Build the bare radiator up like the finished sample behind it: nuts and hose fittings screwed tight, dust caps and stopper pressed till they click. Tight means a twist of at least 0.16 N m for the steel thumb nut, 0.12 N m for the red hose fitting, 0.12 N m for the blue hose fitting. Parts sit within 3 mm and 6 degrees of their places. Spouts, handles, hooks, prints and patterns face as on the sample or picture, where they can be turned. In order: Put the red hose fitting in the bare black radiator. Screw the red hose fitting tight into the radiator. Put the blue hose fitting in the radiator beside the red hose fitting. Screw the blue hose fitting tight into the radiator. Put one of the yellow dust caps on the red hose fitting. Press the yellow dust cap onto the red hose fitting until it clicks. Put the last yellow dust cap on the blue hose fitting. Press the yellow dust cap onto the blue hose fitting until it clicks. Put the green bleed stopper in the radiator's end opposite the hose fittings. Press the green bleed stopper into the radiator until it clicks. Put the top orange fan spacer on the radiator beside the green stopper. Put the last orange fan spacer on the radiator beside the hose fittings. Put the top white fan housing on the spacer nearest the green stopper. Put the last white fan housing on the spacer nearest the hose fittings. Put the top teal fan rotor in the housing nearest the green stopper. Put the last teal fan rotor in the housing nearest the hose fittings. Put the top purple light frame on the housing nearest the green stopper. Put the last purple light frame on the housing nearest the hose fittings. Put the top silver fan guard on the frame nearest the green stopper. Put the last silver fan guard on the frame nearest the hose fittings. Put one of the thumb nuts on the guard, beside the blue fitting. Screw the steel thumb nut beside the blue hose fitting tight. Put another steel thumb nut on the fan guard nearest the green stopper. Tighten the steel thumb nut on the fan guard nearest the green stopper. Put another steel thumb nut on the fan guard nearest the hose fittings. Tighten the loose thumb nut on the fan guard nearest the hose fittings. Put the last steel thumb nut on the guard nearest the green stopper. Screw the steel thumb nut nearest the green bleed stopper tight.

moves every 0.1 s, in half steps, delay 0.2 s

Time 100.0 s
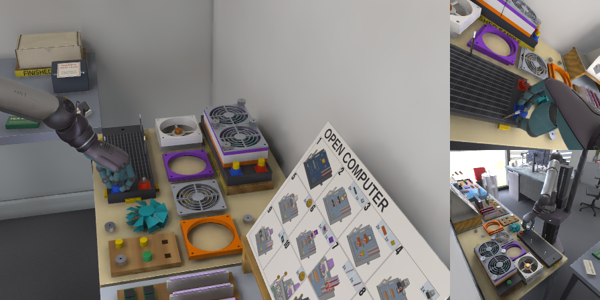C533 R439699518499600500599501489018t514530624i524562626m506562625r490542556l478542551e365595465

hold
hold
hold
Rt503509498i499494498m500496498
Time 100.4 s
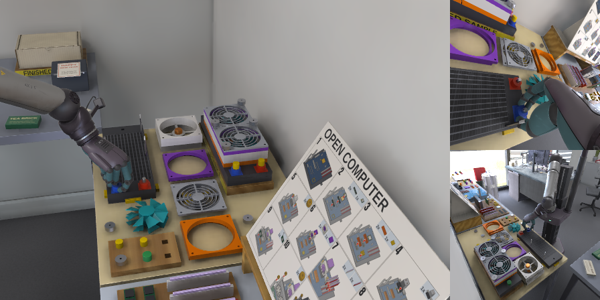C533 R439699518500600500592500462018t514529624i524562626m506562625r490543556l478542551e369596469

R499498498501496502500t501503499i500498499m500498499
R499498498501480502500t500499500i500501500m500501500
R499498498501458502500t500497500i500503500m500503500
R499498498500432500500t500495500i500505500m500505500
R498498497500412500500t500493500i500509500m500508500r500499502l500499501
